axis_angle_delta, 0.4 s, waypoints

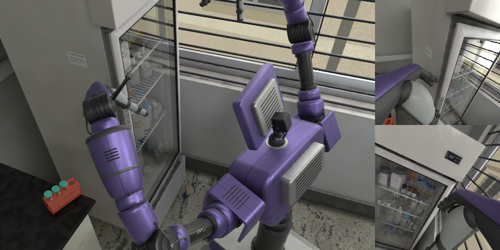R 616 -171 639, 8 21 -98, 98 16 11, 168, tips 26 -19 216, 37 182 218, 7 183 219, -22 184 213, -49 181 180. L 595 457 475, 6 -68 -73, -100 -9 0, 168, tips 26 19 216, 42 -183 218, 11 -183 219, -17 -70 116, -38 -69 105. Camera -324 1060 1393, 49 -52 -70, -73 -68 0

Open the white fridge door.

right position: -0.2 -0.1 0.0; rotation: -0.67 -0.60 -0.42 0.5; thumb: 0.0 0.0 0.0; index: 0.0 0.0 0.0; middle: 0.0 0.0 0.0; ring: 0.0 0.0 0.0; little: 0.0 0.0 0.0
left position: -0.1 0.0 0.0; thumb: 0.0 0.0 0.0; index: 0.0 0.0 0.0; ring: 0.0 0.0 0.0; little: 0.0 0.0 0.0
